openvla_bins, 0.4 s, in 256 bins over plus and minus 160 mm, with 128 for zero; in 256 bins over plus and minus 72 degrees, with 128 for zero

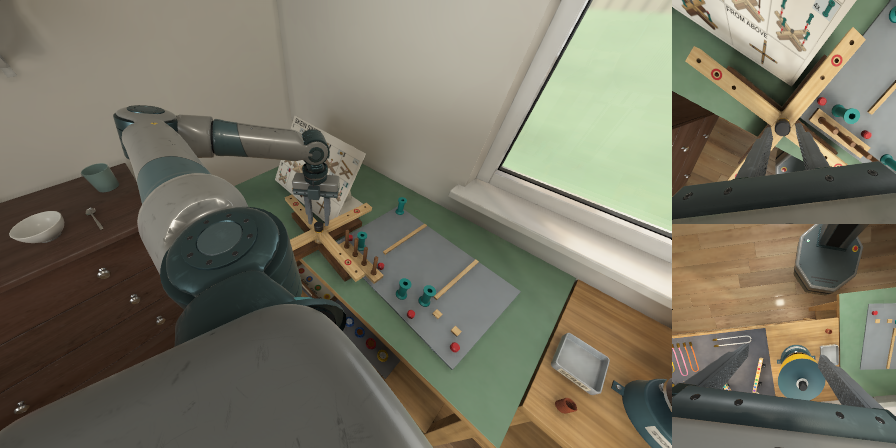R 629 273 148, 0 70 71, -47 -63 62, 128. L -56 -12 811, 0 70 71, 99 9 -10, 43. Base. Head 62 45. Camera 690, 0 -70 -71

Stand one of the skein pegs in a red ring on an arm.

128 128 128 128 128 128 255 183 140 113 128 114 113 51 128 128 128 128 128
